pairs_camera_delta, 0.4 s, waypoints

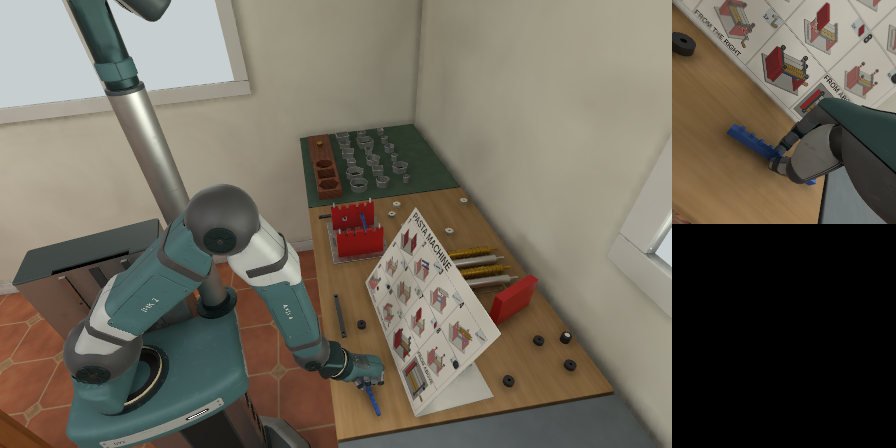R 75 388 871, 8 80 59, 98 -18 11, 0, tips 14 38 124, 17 54 125, 6 44 70. Base. Camera 865, -8 -78 -62

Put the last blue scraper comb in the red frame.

position x=-2 y=-27 z=-22 rotation rx=-0.1 ry=+0.1 rz=+0.0 grip=+1 thumb thumb_x=+3 thumb_y=+22 thumb_z=-9 index index_x=+3 index_y=-20 index_z=-10 middle middle_x=+0 middle_y=+0 middle_z=-4 | base forward=+0 left=+0 turn_left=+0.0
